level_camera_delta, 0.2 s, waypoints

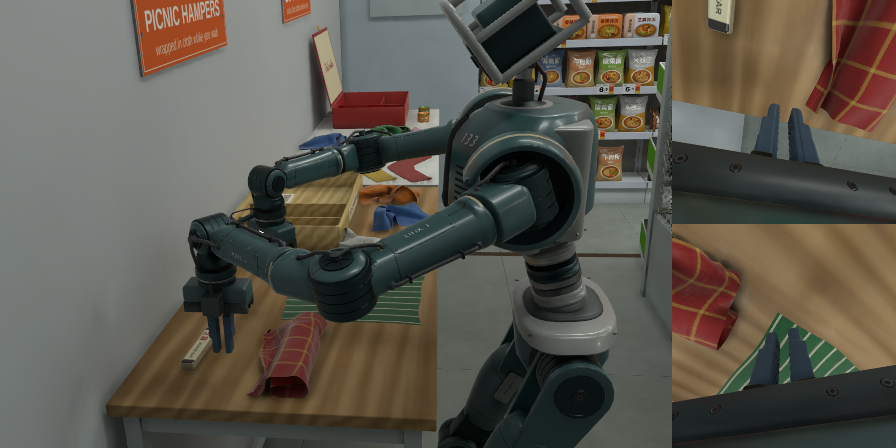R -156 606 1385, 0 100 -1, -66 1 75, 12. L -224 613 1109, -1 100 0, 99 1 -14, 12. Base. Camera 706, -1 34 94, 100 4 0

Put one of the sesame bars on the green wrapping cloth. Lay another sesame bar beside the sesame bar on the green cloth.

R508503521500518500500 L483496495500501502500
